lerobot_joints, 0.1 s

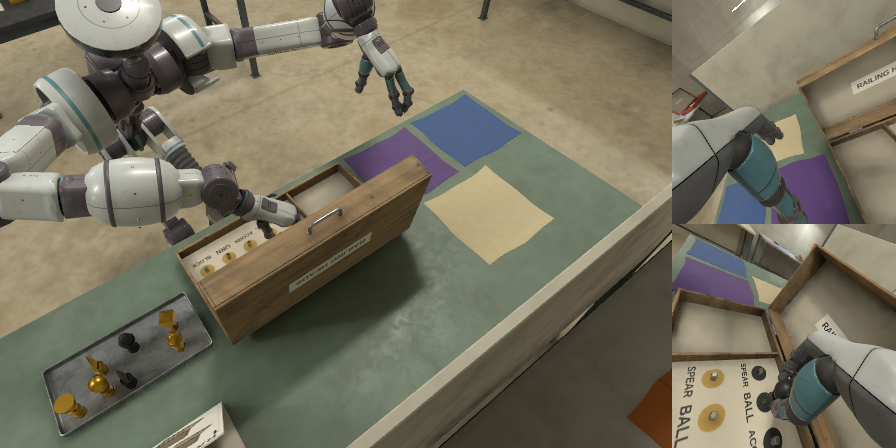R joints -25 141 61 108 89 -41 32, 767 -37 108, 0 0 -100, 76 65 0, 31, tips 22 31 154, 30 81 154, 5 82 154. L joints 120 60 -47 104 71 -98 35, 752 368 308, 0 0 -100, -100 0 0, 119, tips 22 14 152, 30 -130 154, 6 -130 154. Torso joints 280. Base. Camera 1358 -428 1056, -43 43 -79, 74 67 -4
{"right_j1.pos": -25.5, "right_j2.pos": 141.3, "right_j3.pos": 61.1, "right_j4.pos": 107.8, "right_j5.pos": 88.9, "right_j6.pos": -40.6, "right_j7.pos": 31.8, "right_grip.pos": 26, "right_thumb_x.pos": 22.3, "right_thumb_y.pos": 30.8, "right_thumb_z.pos": 153.6, "right_index_x.pos": 29.7, "right_index_y.pos": 81.3, "right_index_z.pos": 154.5, "right_middle_x.pos": 5.5, "right_middle_y.pos": 82.4, "right_middle_z.pos": 154.0, "left_j1.pos": 120.0, "left_j2.pos": 60.0, "left_j3.pos": -47.4, "left_j4.pos": 103.9, "left_j5.pos": 71.3, "left_j6.pos": -97.9, "left_j7.pos": 34.8, "left_grip.pos": 100, "left_thumb_x.pos": 21.5, "left_thumb_y.pos": 13.7, "left_thumb_z.pos": 151.9, "left_index_x.pos": 29.9, "left_index_y.pos": -129.6, "left_index_z.pos": 153.6, "left_middle_x.pos": 5.8, "left_middle_y.pos": -130.1, "left_middle_z.pos": 154.5, "t1.pos": 279.9, "forward.pos": 0.0, "left.pos": 0.0, "turn_left.pos": 0.0}

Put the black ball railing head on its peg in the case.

{"right_j1.pos": -25.5, "right_j2.pos": 141.2, "right_j3.pos": 60.9, "right_j4.pos": 108.0, "right_j5.pos": 88.5, "right_j6.pos": -40.3, "right_j7.pos": 32.0, "right_grip.pos": 13, "right_thumb_x.pos": 24.2, "right_thumb_y.pos": 45.8, "right_thumb_z.pos": 150.5, "right_index_x.pos": 29.2, "right_index_y.pos": 71.4, "right_index_z.pos": 151.8, "right_middle_x.pos": 5.9, "right_middle_y.pos": 78.5, "right_middle_z.pos": 152.5, "left_j1.pos": 120.0, "left_j2.pos": 60.0, "left_j3.pos": -47.5, "left_j4.pos": 104.0, "left_j5.pos": 71.3, "left_j6.pos": -97.9, "left_j7.pos": 34.9, "left_grip.pos": 100, "left_thumb_x.pos": 21.5, "left_thumb_y.pos": 13.7, "left_thumb_z.pos": 151.9, "left_index_x.pos": 29.9, "left_index_y.pos": -129.6, "left_index_z.pos": 153.6, "left_middle_x.pos": 5.8, "left_middle_y.pos": -130.1, "left_middle_z.pos": 154.5, "t1.pos": 279.9, "forward.pos": -0.1, "left.pos": -0.1, "turn_left.pos": 0.0}
